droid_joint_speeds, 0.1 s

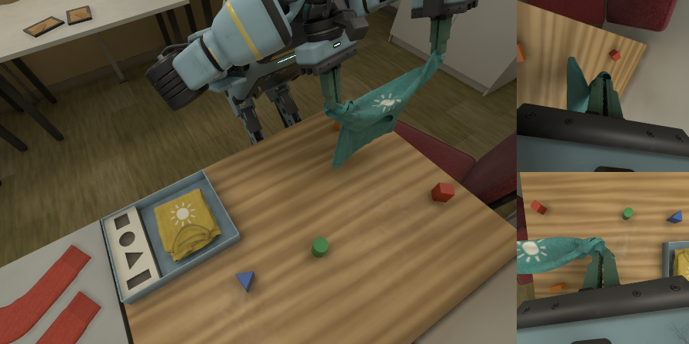R joints 155 36 -75 98 96 -107 54, 531 -179 1098, 42 1 -91, 14 -99 6, 4. L joints 162 32 -84 97 100 -100 -20, 526 139 1095, 42 0 -91, 90 6 42, 3. Torso joints 254. Base. Camera 814 -499 1456, -51 24 -83, 51 86 -6

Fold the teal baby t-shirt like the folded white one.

[-0.01, 0.15, 0.12, 0.17, 0.18, -0.06, -0.27, 0.94, -0.09, -0.13, 0.01, -0.18, -0.14, 0.10, -0.42, 1.00, 0.000, 0.000, 0.000, 0.00]
